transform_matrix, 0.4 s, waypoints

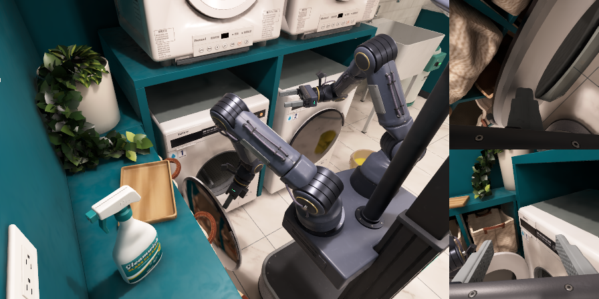R 491 -36 982, 45 88 -15, 89 -46 -1, 80. L 354 328 647, -1 52 -85, 54 -72 -44, 0. Camera -231 692 1547, 65 -39 -65, -51 -86 1
right matrix: 0.076 0.888 0.454 0.491 0.127 -0.461 0.879 -0.036 0.989 -0.009 -0.147 0.982; gripper: 0.080
left matrix: 0.843 0.537 -0.008 0.354 0.462 -0.717 0.523 0.328 0.275 -0.444 -0.853 0.647; gripper: 0.000

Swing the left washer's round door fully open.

right matrix: 0.070 0.901 0.429 0.489 0.124 -0.435 0.892 -0.034 0.990 -0.009 -0.142 0.989
left matrix: 0.825 0.566 -0.010 0.350 0.474 -0.682 0.556 0.360 0.308 -0.463 -0.831 0.647
